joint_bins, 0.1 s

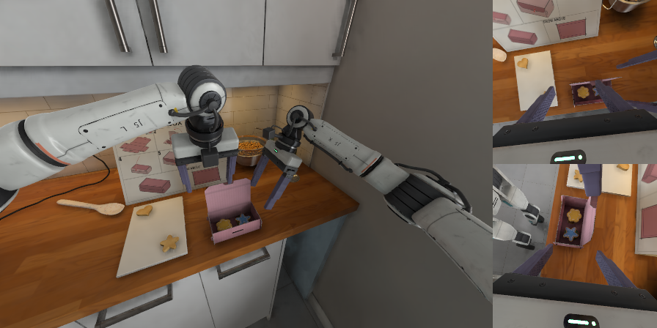R joints 75 34 -55 74 -87 99 -60, 546 -162 97, -5 42 -91, 99 14 0, 106. L joints 100 7 -79 80 -102 100 79, 535 -7 178, 34 5 -94, 13 -99 0, 99. Torso joints 376. Base. Camera 157 -21 458, 83 -20 -52, -23 -97 0

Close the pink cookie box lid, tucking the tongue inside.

120 131 127 135 126 121 129 211 128 127 127 121 127 126 122 198 128 128 128 128
